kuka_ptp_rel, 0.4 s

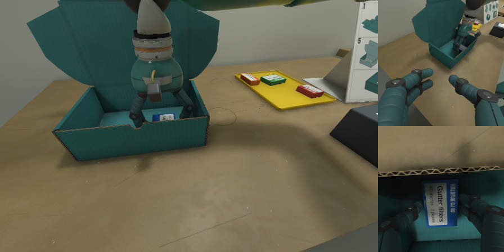R joints 73 43 -69 100 73 -86 -2, 440 -99 23, 0 0 -100, 29 96 0, 62, tips 0 -40 146, 12 39 147, -12 39 147. L joints 41 101 -45 121 144 -31 23, 418 242 192, 34 -74 -58, -91 -42 0, 27, tips 0 23 145, 12 -22 146, -12 -22 146. Torso joints 473. Base. Head -26 40. Camera 184 -37 235, 69 -34 -64, -44 -90 0

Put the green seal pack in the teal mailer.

R: PTP_REL {A1 3.35, A2 1.77, A3 1.30, A4 2.34, A5 3.97, A6 -2.52, A7 1.21}
R: GRIP(65.1)
L: PTP_REL {A1 -0.08, A2 -0.10, A3 -0.09, A4 -0.05, A5 -0.06, A6 0.00, A7 -0.04}
L: GRIP(27.7)
